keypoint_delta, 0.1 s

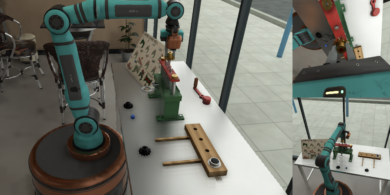R 147 483 1298, 0 100 0, 100 0 4, 27. Base. Camera 810, 2 50 87, 100 -5 0

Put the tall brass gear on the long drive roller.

R500506500512500501489500500
